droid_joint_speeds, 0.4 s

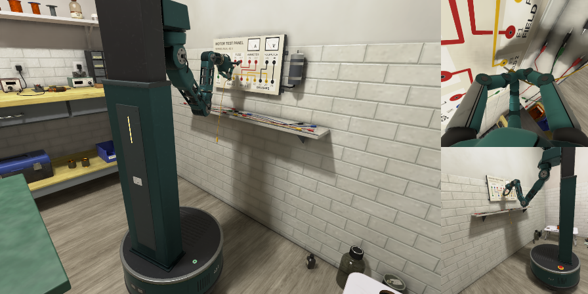R joints -2 36 133 -16 -85 -157, 606 -9 1019, 74 5 -68, -63 42 -65, 0, tips 0 -3 147, 9 5 152, -10 6 151. Torso joints 501. Base. Camera -708 -665 1133, 82 44 -37, 48 -88 1

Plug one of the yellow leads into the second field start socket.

[0.00, 0.00, 0.00, 0.00, 0.00, 0.00, 0.98, 0.000, -0.031, 0.016, 0.043, 0.025, 0.030, -0.042, 0.025, 0.028, 0.000, 0.000, 0.000, 0.000]
